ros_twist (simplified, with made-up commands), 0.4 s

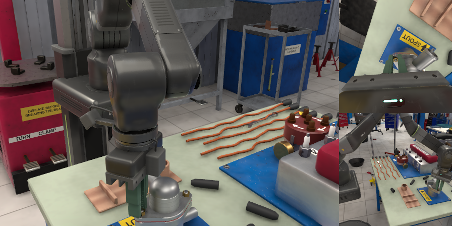R 613 -302 90, 0 0 -100, -45 89 0, 11. Camera 1006 -579 465, -69 61 -39, 66 75 1

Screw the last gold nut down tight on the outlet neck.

twist: {linear: {x: 0.000, y: -0.001, z: 0.000}, angular: {x: 0.00, y: 0.00, z: -0.12}}
gripper: {position: 0.026}
